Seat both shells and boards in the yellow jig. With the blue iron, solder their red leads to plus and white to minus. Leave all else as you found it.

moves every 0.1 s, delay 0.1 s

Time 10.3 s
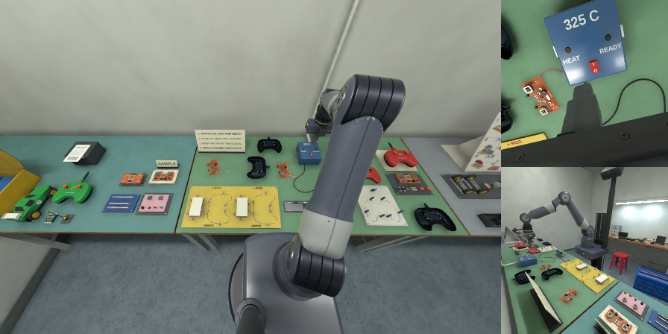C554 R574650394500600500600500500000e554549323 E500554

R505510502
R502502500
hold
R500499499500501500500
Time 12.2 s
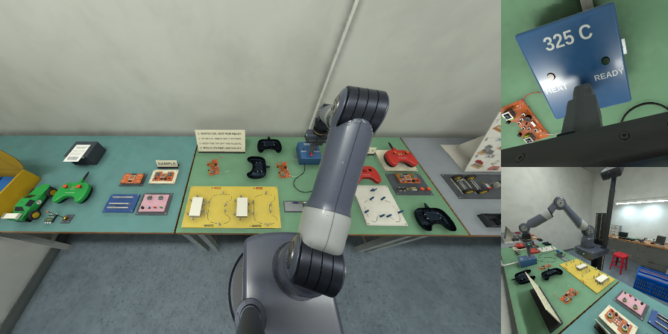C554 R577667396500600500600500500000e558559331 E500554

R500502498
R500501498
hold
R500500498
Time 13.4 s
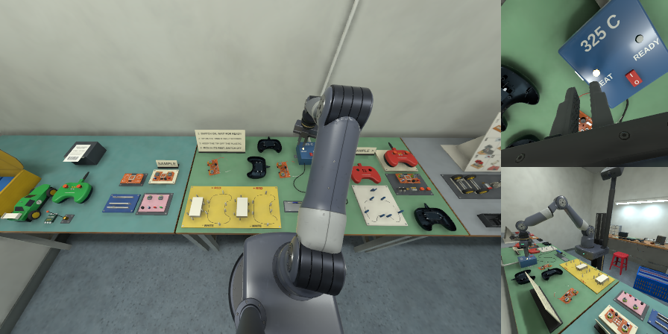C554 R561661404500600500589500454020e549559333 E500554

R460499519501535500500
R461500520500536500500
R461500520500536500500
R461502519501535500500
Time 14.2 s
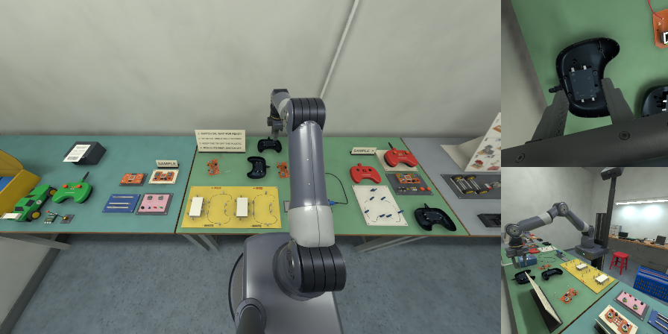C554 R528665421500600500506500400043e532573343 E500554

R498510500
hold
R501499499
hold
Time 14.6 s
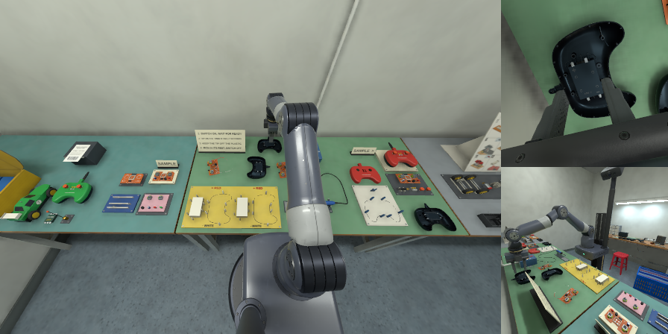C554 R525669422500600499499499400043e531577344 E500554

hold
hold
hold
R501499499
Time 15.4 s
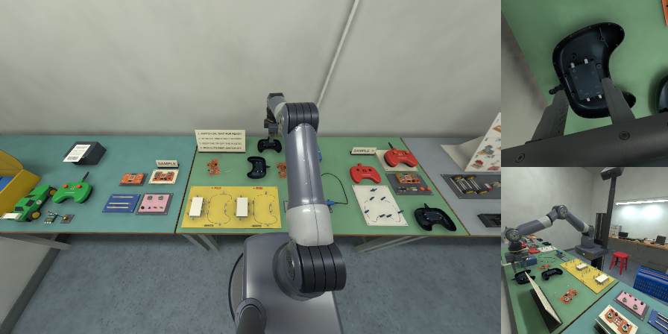C554 R526669422500600500499500400043e531576344 E500554

R499512499
R499519498
R499522498501499500500
R500520498
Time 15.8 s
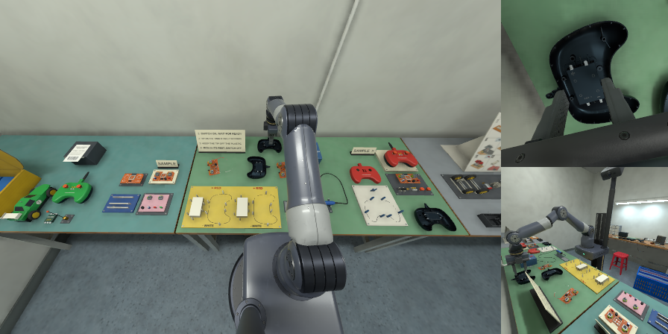C554 R525674421500600500499500400043e531579345 E500554

R501513499
R501506499
hold
hold
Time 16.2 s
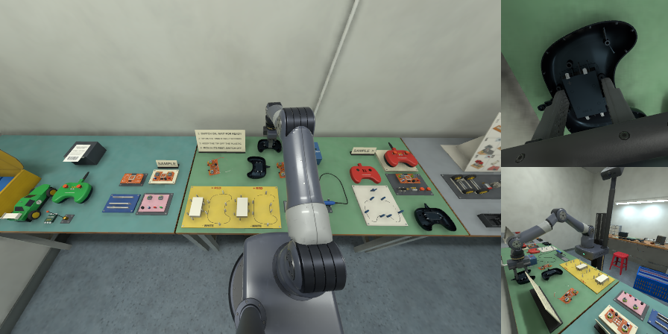C554 R525681421500600500500500400043e531582347 E500554

R500500499500500501490
hold
hold
hold
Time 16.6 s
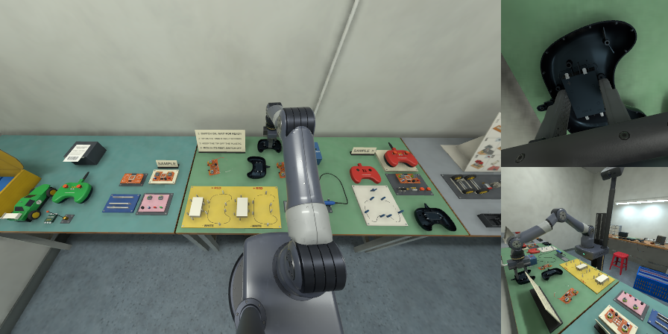C554 R525681421500600500500500400037e531582347 E500554

hold
hold
R501490499
R499479497500499500500
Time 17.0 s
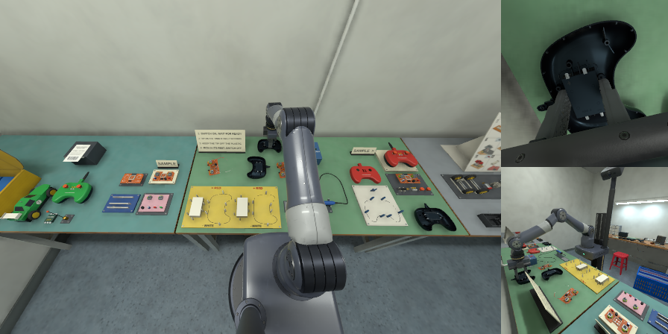C554 R525681421500600500500500400037e531582347 E500554

R492468488500495500500
R483466476500489500500
R476474465500484500500
R471485457499481500500
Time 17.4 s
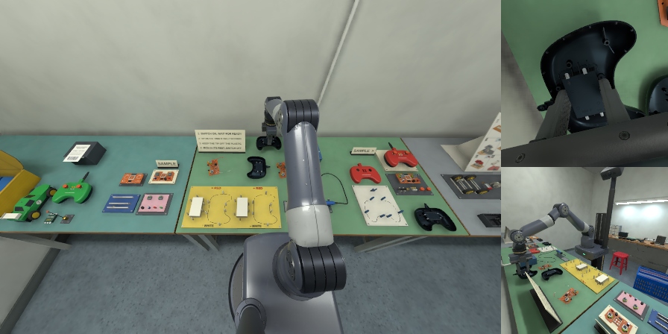C554 R522670416500600501508501400037e529571341 E500554

R470493455499480500500
R469497455500479500500
R469499455500479500500
R469499455499479500500
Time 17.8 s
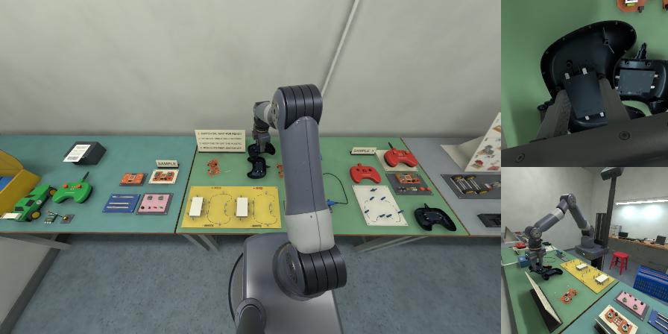C554 R508666397500600501538500407037e523556331 E500554

R469499454499479500500
R469499454500479501500
R470499455500479501500
R470499456499479500500
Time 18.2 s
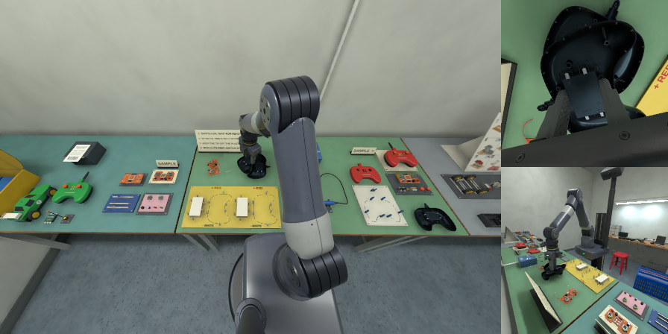C554 R495666378500600501565500424037e516548320 E500554

R469499455499479500500
R469499454500480500500
R470499455500480501500
R470499456499479501500
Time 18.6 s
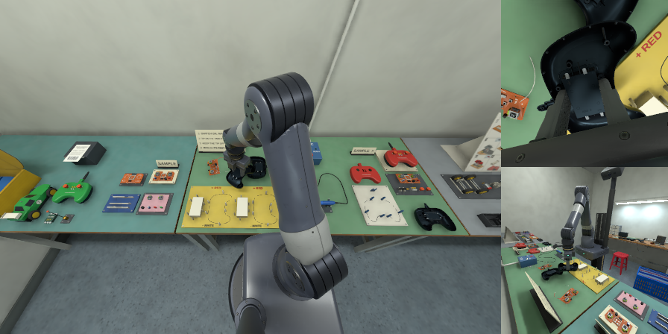C554 R481666358501600500585500448037e509543310 E500554

R469499455499479500500
R469499456500480500500
R471501457500480501500
R473502460499481501500
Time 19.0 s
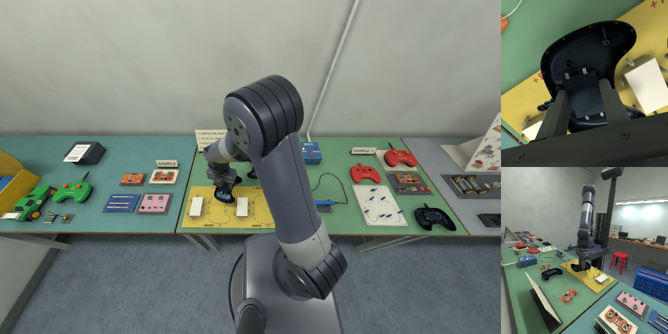C554 R468666339501600501597500477037e502540300 E500554

R481505471499487500500
R489508483500492500500
R496506493
hold
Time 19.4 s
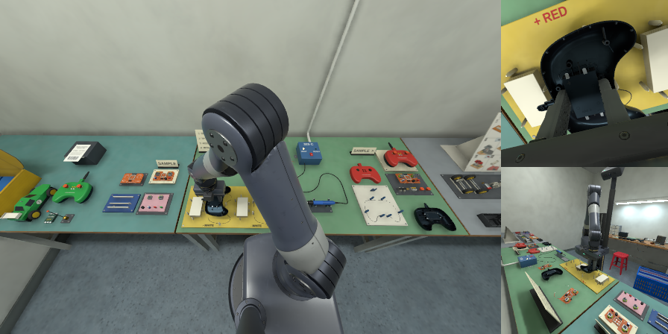C554 R459668326500600500600500498037e496540295 E500554

hold
hold
hold
hold
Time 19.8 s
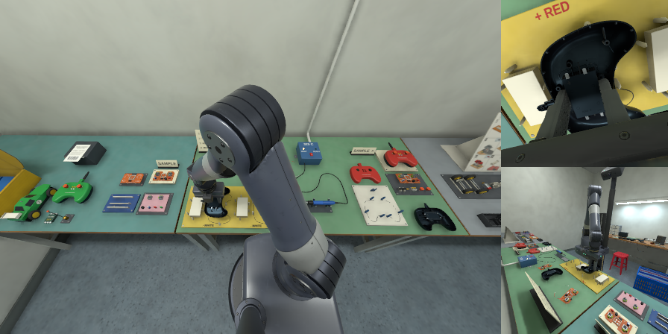C554 R458669325500600500600500499037e496540295 E500554

R501500501
hold
hold
hold
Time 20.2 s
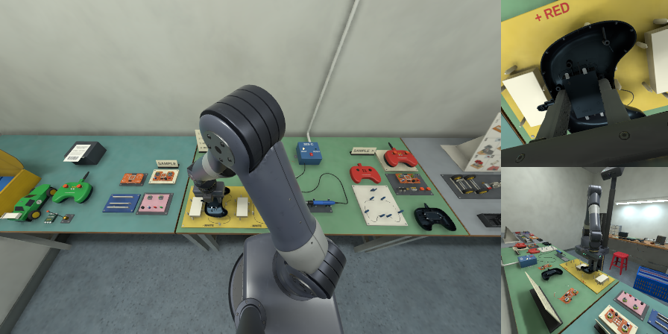C554 R458669326500600500600500499037e496540295 E500554

R502505496499499500500
R503511494
R502518495499499499500
R501520497
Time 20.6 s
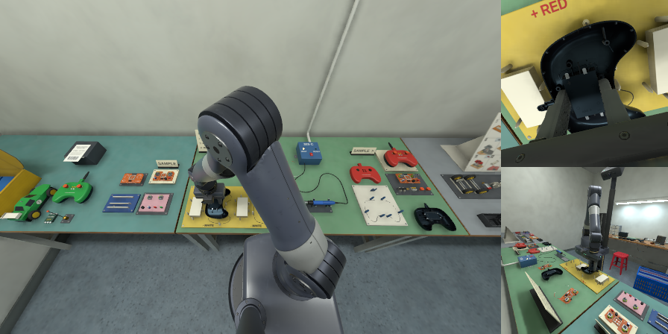C554 R459671324500600499600500500037e495541296 E500554

R501517499500500500500
R501511500
R501505500
hold
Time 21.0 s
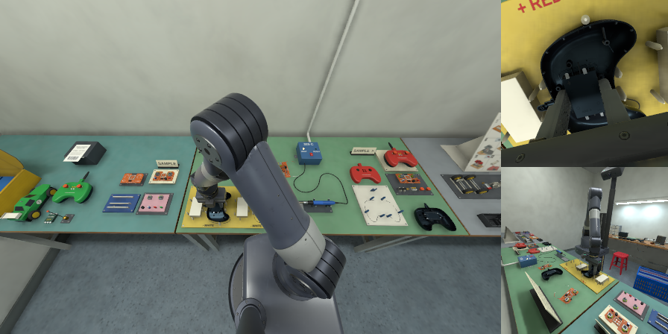C554 R459679324501600499600499500037e490546299 E500554

hold
R501500500500500500510
R501500499500500500505
hold
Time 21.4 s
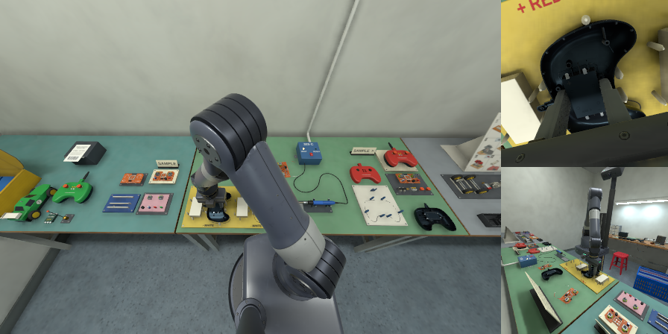C554 R459679324501600499600499500043e490546299 E500554

hold
hold
R501500500
hold
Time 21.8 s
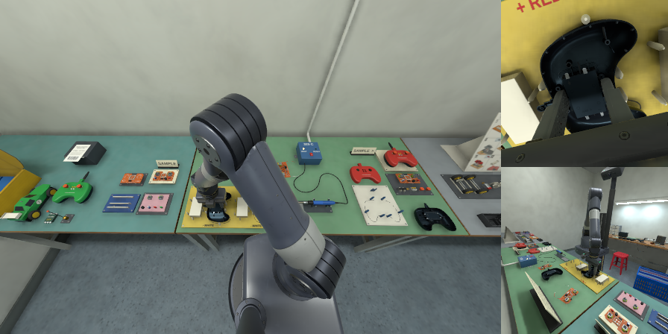C554 R459679324501600499600499500042e490546299 E500554

hold
hold
R501491501
R500482505500499500500
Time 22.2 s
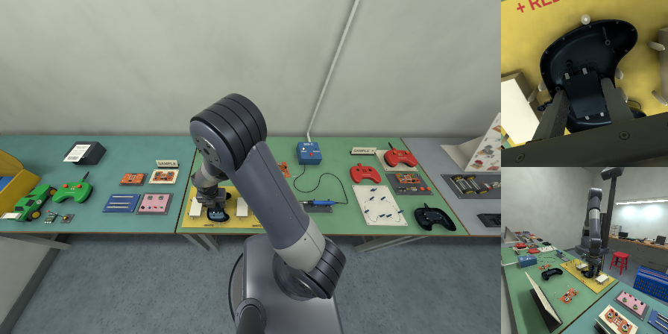C554 R459679324501600499600499500042e490546299 E500554

R497478521500497500500
R495479538500495500510
R493486548500494500500
R492493552500494500500
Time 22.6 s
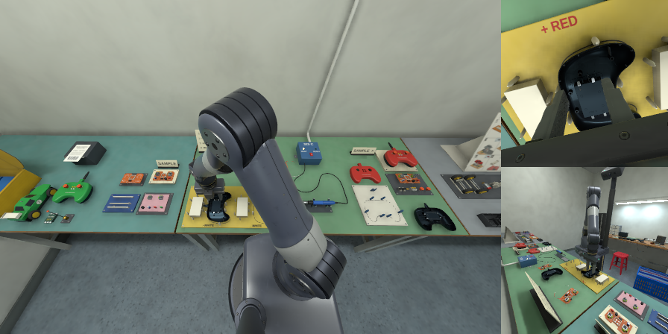C554 R457671333501600499600499504047e494544300 E500554

R491498553501494501500
R492499553501493501500
R492500553501493500500
R492500552500494500500
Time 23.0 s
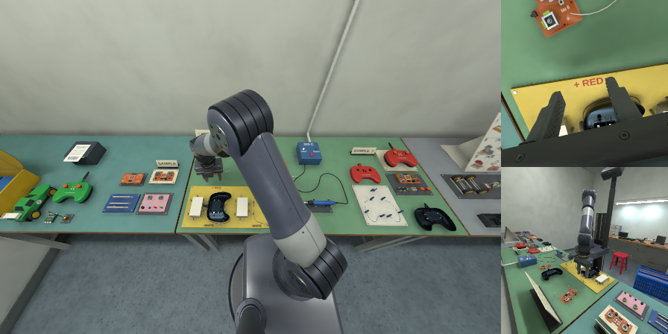C554 R453669355500600499599500514052e494551311 E500554

R492501551500494501500
R493503547501494501500
R495507533501496500500
R497509519501497500500
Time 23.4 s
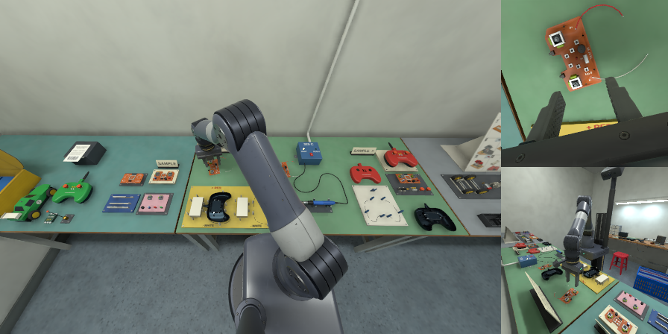C554 R450670377500600499597500523052e492563322 E500554

R499507508
hold
hold
hold
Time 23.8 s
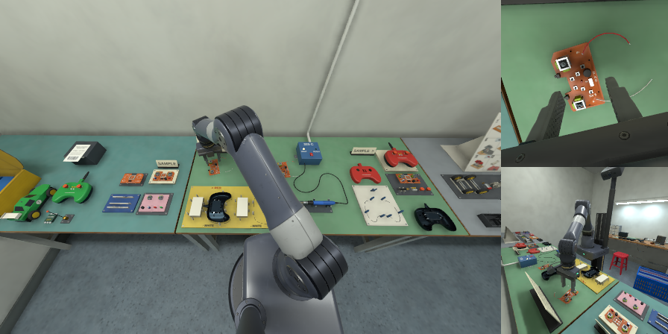C554 R449673383500600500597500526052e491568325 E500554

R500499499
hold
R500502499
R500507498
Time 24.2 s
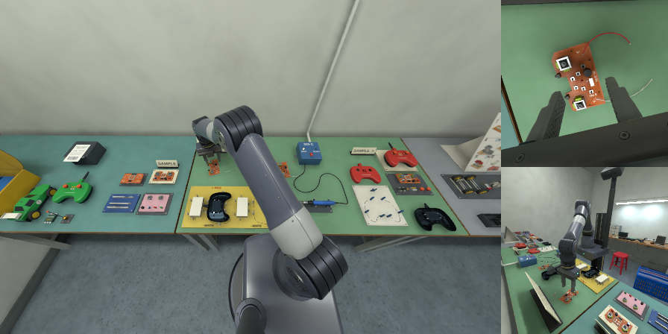C554 R449673383500600500597500526052e491568325 E500554

R499514497
R499521497
R500522498500499500500
R501517499
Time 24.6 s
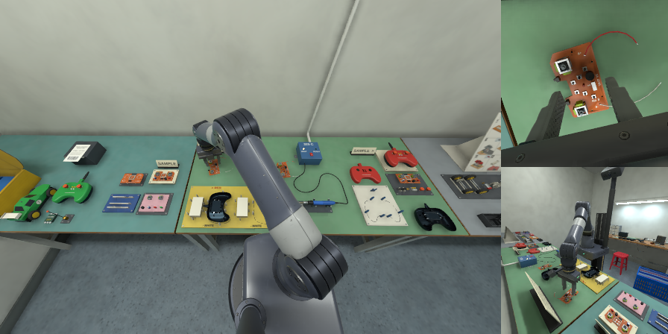C554 R448679382500600500597500526052e489571326 E500554

R501508499
R501503499
hold
R501499500500500500488
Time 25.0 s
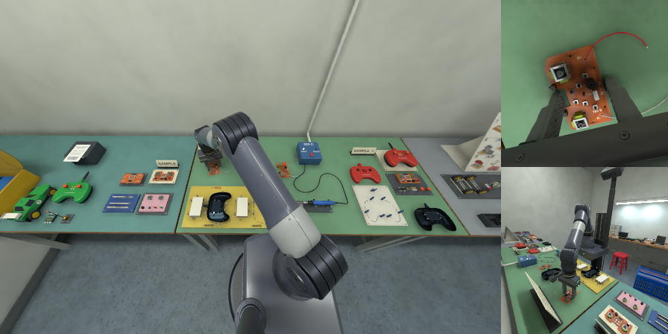C554 R448684382500600500596500527052e488574328 E500554

hold
hold
hold
hold
